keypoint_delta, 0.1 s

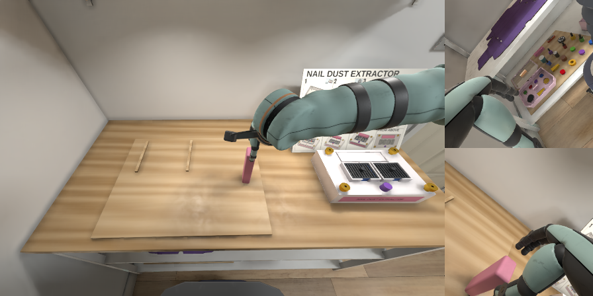R 81 336 298, -8 100 1, 14 0 99, 60, tips 12 3 104, 17 76 106, 3 76 105. L -331 842 -104, 0 100 0, 0 0 -100, 81, tips 13 10 103, 18 -89 104, 3 -89 105. Base. Head 0 38. Camera 1311, 0 75 66, 100 0 0

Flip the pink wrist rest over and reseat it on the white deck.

R471501504538501495538500495t500500500i500500500m500501500 L500500500500500500500500500 B500500500
